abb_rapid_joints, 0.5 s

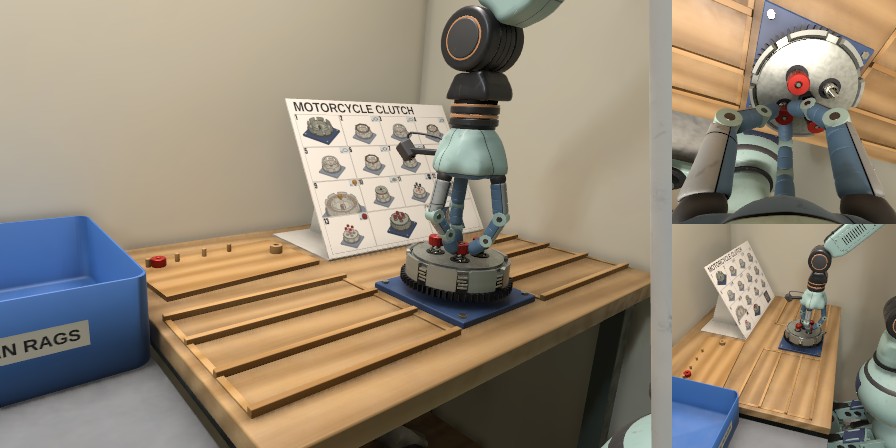R joints -9 -11 137 -2 43 102, 258 40 87, 0 0 -100, -4 -100 0, 14, tips 0 -14 145, 14 5 146, -13 10 146. Torso joints 166. Base. Camera -197 486 258, 85 -47 -24, -48 -88 4
MoveAbsJ [-8.6,-11.2,137.4,-2.3,43.0,102.3], vmax, fine, tool0;
g_MoveTo 14.5;
Set_thumb [0.0,-14.4,145.3];
Set_index [14.2,4.9,145.7];
Set_middle [-13.0,9.9,145.7];
Set_torso [166.1];
Set_base [0.0,0.0,0.0];

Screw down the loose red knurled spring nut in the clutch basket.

MoveAbsJ [-8.6,-11.2,137.4,-2.2,43.0,107.7], vmax, fine, tool0;
g_MoveTo 0.0;
Set_thumb [0.0,1.9,136.4];
Set_index [-14.5,4.4,130.7];
Set_middle [6.5,-9.4,129.7];
Set_base [-0.1,0.0,0.0];
